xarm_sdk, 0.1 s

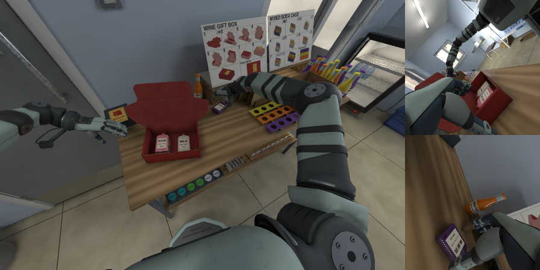R 691 -296 882, 20 -12 -97, 85 52 11, 80, tips 13 -7 104, 18 86 105, 4 85 105, -10 86 103. L 516 215 955, -5 -34 -94, 16 92 -35, 81, tips 13 11 103, 18 -89 104, 3 -90 105, -10 -90 102. Base. Camera 128 -21 1366, 59 -17 -79, -28 -96 0
right.set_servo_cartesian([690.9, -295.5, 881.7, 173.8, 11.9, 120.3])
right.set_gripper_position(848)
right.move_thumb(12.8, -7.4, 104.1)
right.move_index(17.9, 85.8, 105.4)
right.move_middle(3.6, 85.4, 105.3)
right.move_ring(-10.4, 85.6, 102.6)
left.set_servo_cartesian([516.5, 215.1, 955.0, -159.8, 0.6, 170.4])
left.set_gripper_position(850)
left.move_thumb(12.6, 10.9, 103.1)
left.move_index(17.8, -89.0, 104.3)
left.move_middle(3.0, -89.7, 105.3)
left.move_ring(-10.4, -90.0, 101.9)
base.move(0.0, 0.0, 0.0)

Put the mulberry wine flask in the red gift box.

right.set_servo_cartesian([716.4, -300.3, 867.6, 173.5, 12.2, 117.7])
right.move_thumb(12.8, -7.5, 104.7)
right.move_index(17.8, 85.8, 105.5)
right.move_middle(3.6, 85.6, 105.3)
right.move_ring(-10.3, 84.9, 102.5)
left.set_servo_cartesian([516.8, 215.3, 954.8, -159.7, 0.6, 170.4])
left.move_thumb(12.6, 11.1, 103.1)
left.move_index(17.7, -88.7, 104.5)
left.move_middle(3.1, -89.9, 105.2)
left.move_ring(-10.3, -90.3, 101.8)
base.move(0.0, 0.1, 0.0)
